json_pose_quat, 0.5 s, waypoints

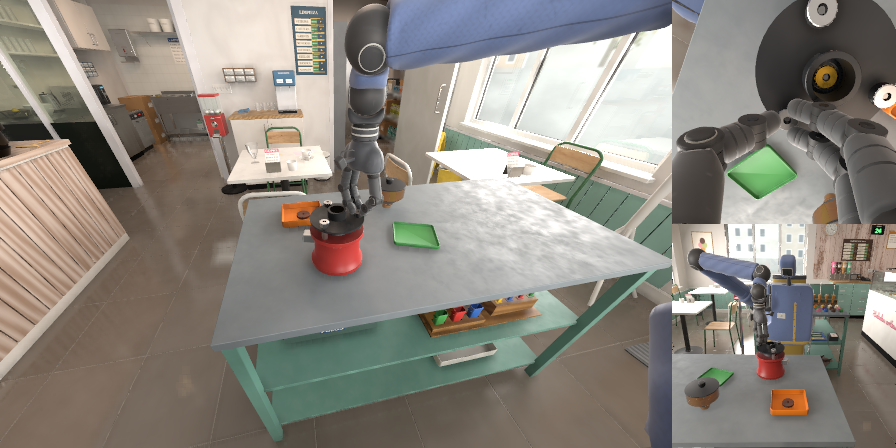R 653 -142 1030, 0 0 -100, 85 53 0, 6, tips 0 -15 176, 15 13 177, -15 14 178. Camera 143 -15 1335, 82 -10 -57, -12 -99 0
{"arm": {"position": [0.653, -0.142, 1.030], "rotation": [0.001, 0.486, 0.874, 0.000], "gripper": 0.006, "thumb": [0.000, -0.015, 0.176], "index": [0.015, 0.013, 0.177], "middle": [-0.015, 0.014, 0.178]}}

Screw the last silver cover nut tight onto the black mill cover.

{"arm": {"position": [0.652, -0.142, 1.038], "rotation": [-0.001, 0.395, 0.919, 0.000], "gripper": 0.010, "thumb": [0.000, -0.017, 0.176], "index": [0.015, 0.015, 0.178], "middle": [-0.015, 0.017, 0.178]}}
